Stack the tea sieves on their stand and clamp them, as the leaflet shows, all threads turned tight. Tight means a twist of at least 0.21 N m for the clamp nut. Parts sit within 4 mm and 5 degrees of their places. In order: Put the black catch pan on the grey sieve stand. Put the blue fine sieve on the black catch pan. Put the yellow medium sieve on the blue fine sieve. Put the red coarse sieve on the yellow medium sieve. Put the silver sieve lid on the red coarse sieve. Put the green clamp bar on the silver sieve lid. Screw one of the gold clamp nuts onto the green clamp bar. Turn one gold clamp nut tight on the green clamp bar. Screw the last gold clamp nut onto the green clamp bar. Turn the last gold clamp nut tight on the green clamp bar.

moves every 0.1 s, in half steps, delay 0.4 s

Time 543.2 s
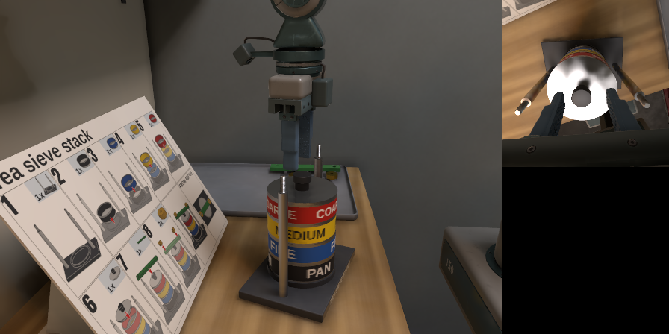C519 R520546396500600500542500591050e596448377

R517532606500490500500
R521534604501492502500
R523536605501492502500
R524536602500492500500
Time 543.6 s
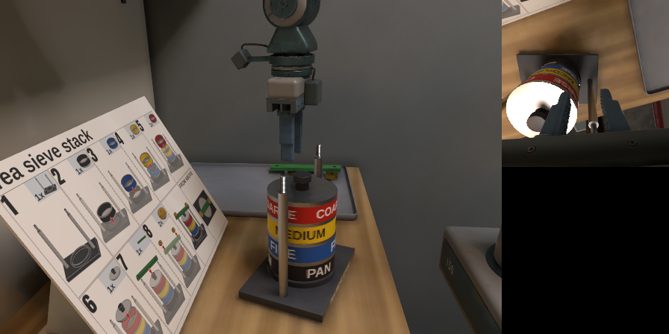C519 R521550416500600500535500594036e589449381

R523536605502492499500
R524536602502492499500
R525534604503492501500
R525534604501492502500
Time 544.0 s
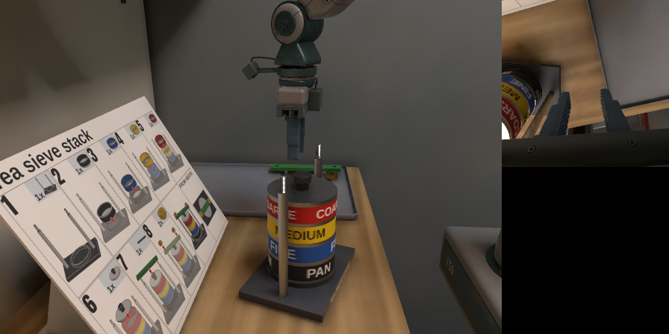C519 R526558437500600499529501596036e581452389

R528532605500492500500
R530530604500492500500
R530528604502494499500
R530528604503494501500
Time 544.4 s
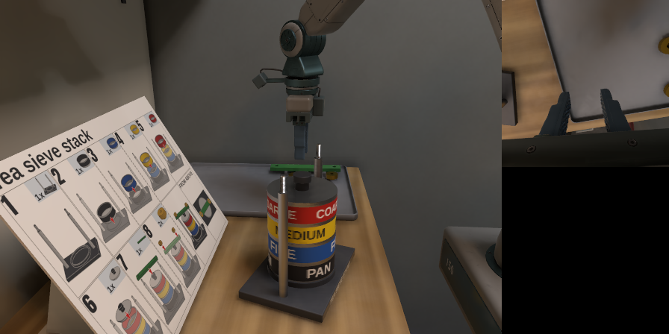C519 R531565459500600500524500597036e574458400

R529526602501494502500
R529524599500494500500
R530522592500494500500e492546561
R523518573
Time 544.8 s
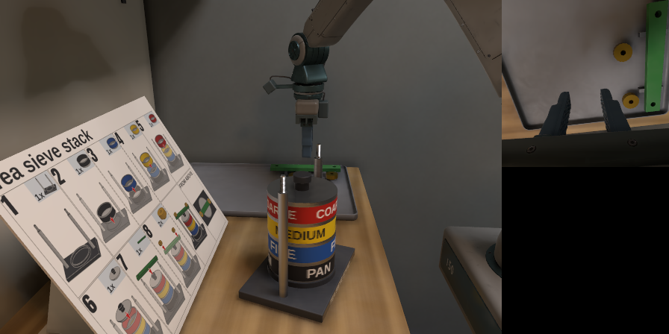C519 R537571481500600500519500598036e570466415

R516512553503496501500
R510506532
R506504517
hold
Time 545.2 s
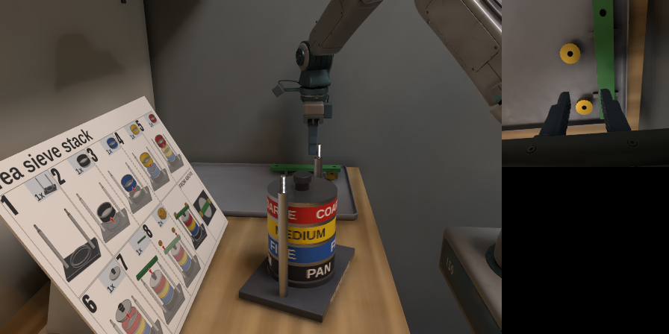C519 R543576500500600499515501599036e569475428

hold
hold
hold
R499520498
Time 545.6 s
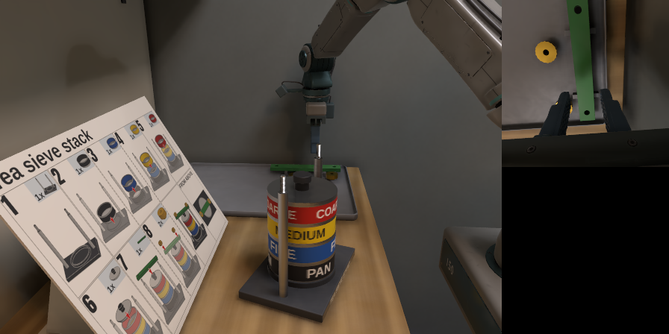C519 R544577505500600500513500599036e569477431

R499540498500502500500
R499552498
R500550500
R500542500500500500500
R500534500
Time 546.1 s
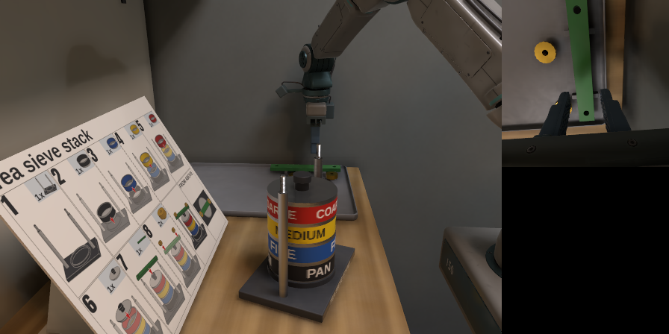C519 R544579504500600500514500599036e568479432

R500520500
hold
hold
R499500498500500500464
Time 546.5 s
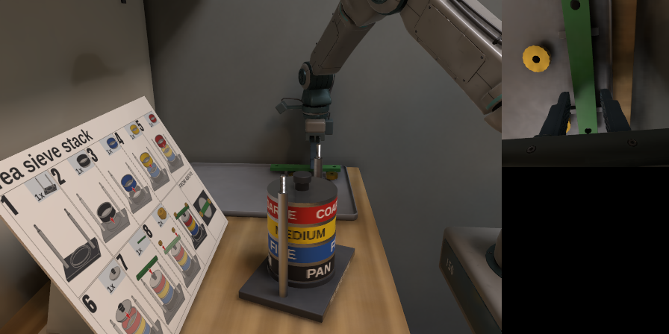C519 R544589504500600500514500599036e567483435

hold
hold
hold
hold
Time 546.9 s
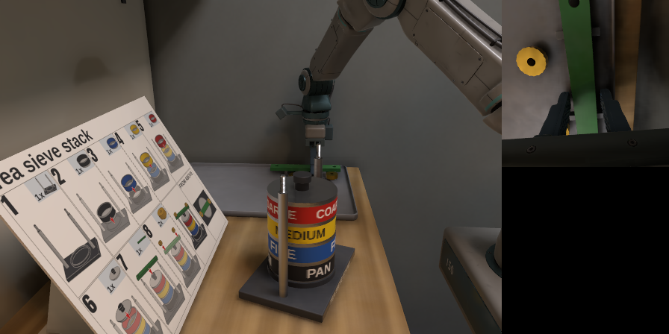C519 R544591504500600500514500599036e566483435

hold
R499476494500498500500
R498452485500494500500
R493432465500488500500
R488428444500482500500
R483428426500476500500
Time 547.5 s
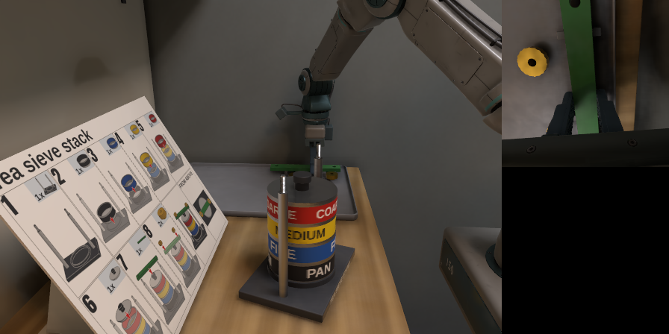C519 R544591504500600500514500599026e567482435

R481434414500472500500
R478440408499470498500
R477446407497470499500
R476454405498468501500
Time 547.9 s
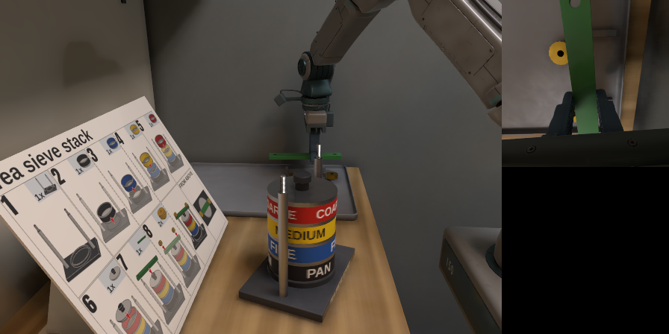C519 R542577496500600501504499600026e570471424

R473460404500464500500
R471462401500464500500
R470462399499464498500
R473462402497466499500
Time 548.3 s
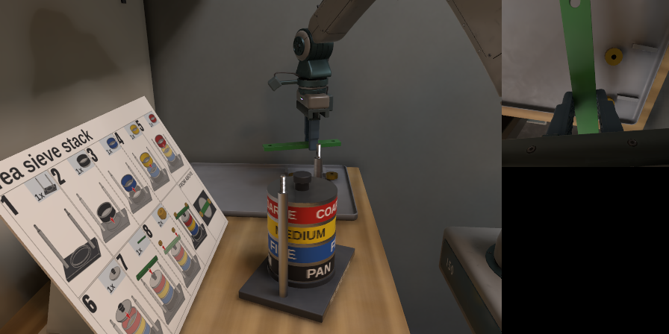C519 R538565476500600500482500598026e576460409

R472462400498466501500
R472462400498468501500
R472462400500468500500
R472464400500468500500
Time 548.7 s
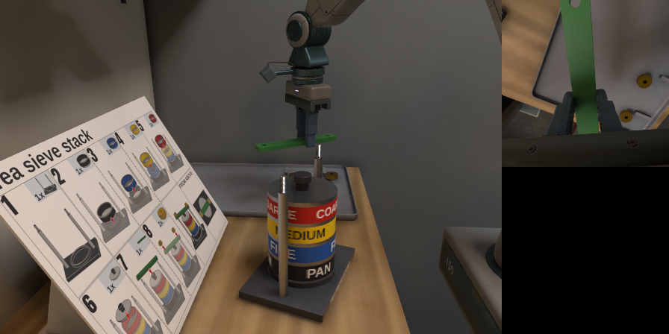C519 R531557456500600501457500590026e582454397

R472464400500466500500
R474464399497466499500
R475466401497466499500
R480472405498468501500
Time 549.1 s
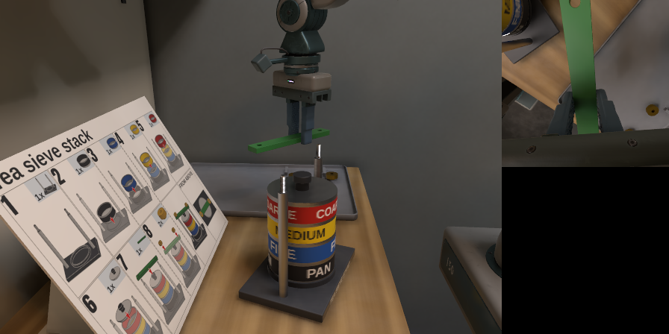C519 R526550435500600501437499577026e589450387

R488480414500470500500
R495490433500478500500
R499498452498484501500
R501502471498490501500
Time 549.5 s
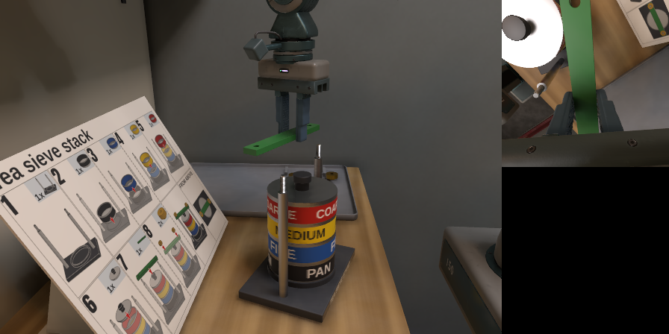C519 R520543414500600500420500559026e594448381

R502500485
R501500495
hold
R500500500
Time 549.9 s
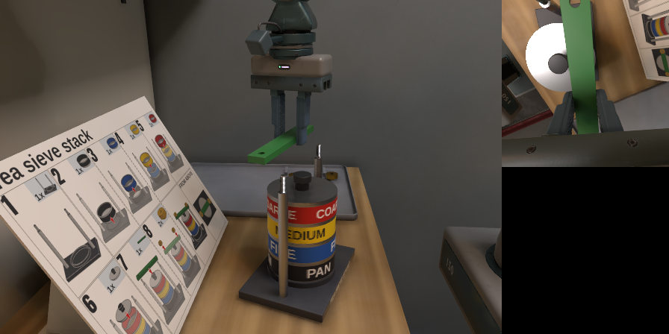C519 R519541401500600500411500546026e597448378

hold
hold
R512498493500498500500
R525498487
R528500485
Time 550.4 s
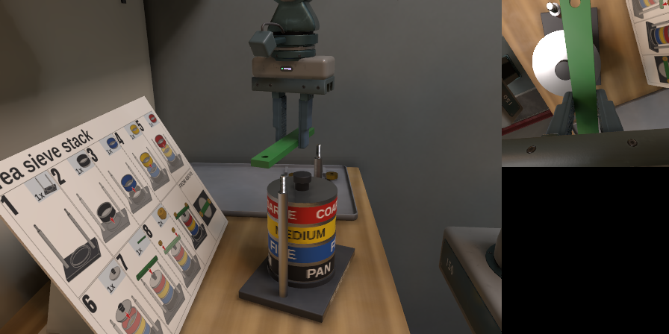C519 R519541400500600500411500546026e597448378

R522504487
R512508493
R507508496
R502508499
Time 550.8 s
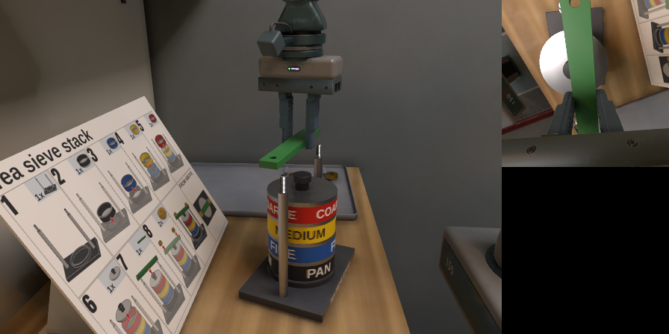C519 R523541397500600500411499545026e601447376

R500508500
R500510500
R500512500
R500508500
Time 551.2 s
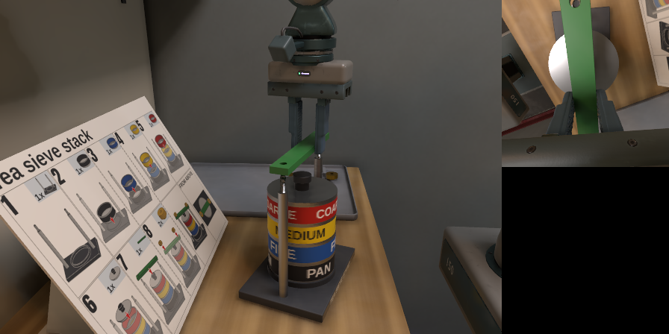C519 R525543396500600500411500545026e602447376

hold
hold
R500506500
R500512500
